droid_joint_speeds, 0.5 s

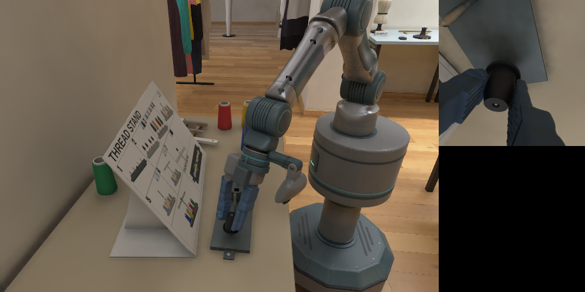R joints -58 42 80 0 33 1, 434 634 57, 23 37 -90, -83 55 1, 27. Torso joints 22. Base. Camera 392 1134 558, 13 -85 -51, -99 -14 -2

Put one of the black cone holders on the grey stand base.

[0.00, 0.04, 0.02, 0.00, -0.06, 0.00, 1.00, 0.000, 0.000, 0.000, 0.000]
